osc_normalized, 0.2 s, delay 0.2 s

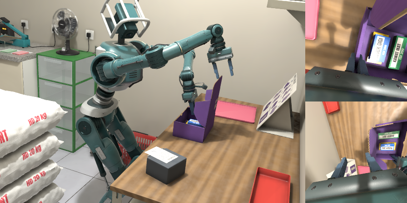R 617 -157 1177, 37 -3 -93, -93 1 -37, 56. L 475 6 898, 30 -4 -95, -11 -99 0, 9. Base. Camera 690 -1715 1569, -24 91 -34, 96 28 8

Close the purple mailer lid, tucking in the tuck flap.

[-0.132, 0.023, -0.072, 0.023, 0.075, -0.024, -0.02, 0.000, 0.000, 0.000, 0.000, 0.000, 0.000, 1.00, 0.000, 0.000, 0.000]
